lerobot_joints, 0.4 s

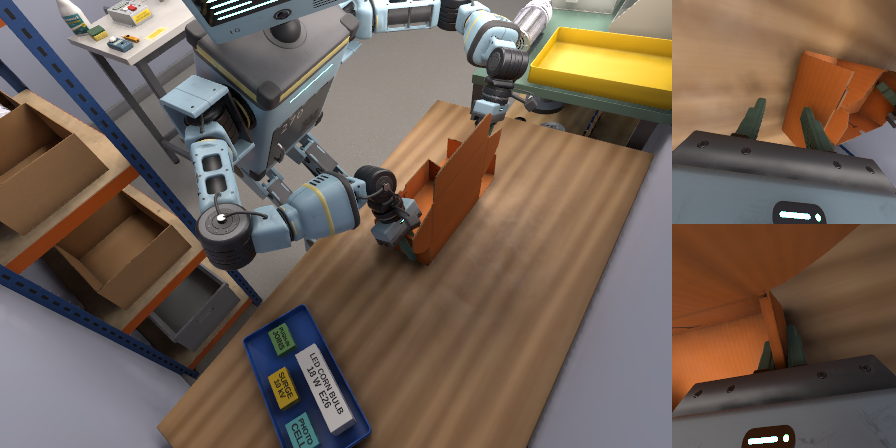R joints 122 41 -101 111 60 -73 80, 565 -176 23, 42 -2 -91, -6 -100 0, 10. L joints 111 48 -83 94 105 -69 37, 550 177 48, -3 -50 -86, -6 -86 50, 49. Torso joints 312. Base. Camera 828 -565 776, -50 38 -78, 77 60 -20
{"right_j1.pos": 121.9, "right_j2.pos": 40.6, "right_j3.pos": -101.3, "right_j4.pos": 110.7, "right_j5.pos": 59.8, "right_j6.pos": -73.3, "right_j7.pos": 80.5, "right_grip.pos": 9, "left_j1.pos": 111.5, "left_j2.pos": 47.9, "left_j3.pos": -83.0, "left_j4.pos": 93.8, "left_j5.pos": 105.4, "left_j6.pos": -69.0, "left_j7.pos": 37.2, "left_grip.pos": 45, "t1.pos": 311.8, "forward.pos": 0.0, "left.pos": 0.0, "turn_left.pos": 0.0}

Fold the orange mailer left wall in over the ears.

{"right_j1.pos": 120.8, "right_j2.pos": 40.3, "right_j3.pos": -101.9, "right_j4.pos": 110.3, "right_j5.pos": 58.1, "right_j6.pos": -72.3, "right_j7.pos": 81.5, "right_grip.pos": 8, "left_j1.pos": 114.3, "left_j2.pos": 44.6, "left_j3.pos": -82.8, "left_j4.pos": 95.1, "left_j5.pos": 107.0, "left_j6.pos": -68.0, "left_j7.pos": 42.0, "left_grip.pos": 67, "t1.pos": 311.7, "forward.pos": 0.0, "left.pos": 0.0, "turn_left.pos": 0.0}
